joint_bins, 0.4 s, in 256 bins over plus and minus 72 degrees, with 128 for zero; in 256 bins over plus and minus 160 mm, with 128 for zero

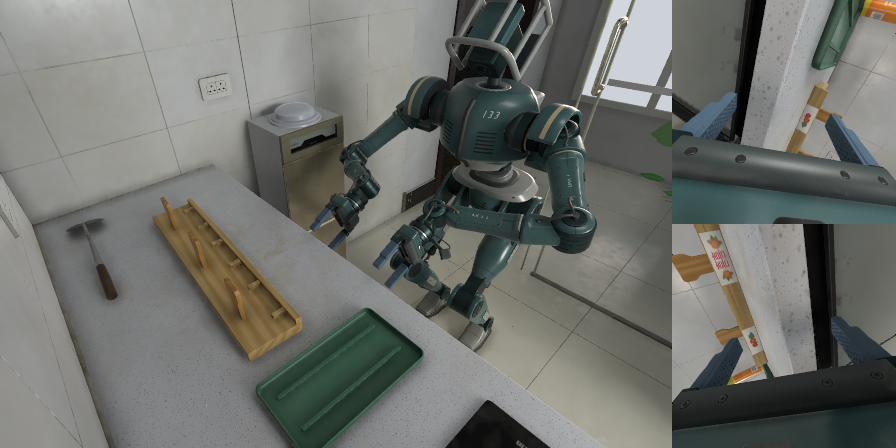R joints 44 30 -58 104 -2 -66 152, 606 -121 388, 90 4 -44, -44 -2 -90, 110. L joints 71 35 -89 106 9 -70 0, 599 115 405, 89 -1 -45, 45 6 89, 110. Torso joints 248. Base. Camera 1130 574 1057, -52 -63 -58, -75 66 -3

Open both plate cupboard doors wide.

128 128 128 128 128 128 128 255 128 122 126 118 126 131 126 254 128 128 128 128
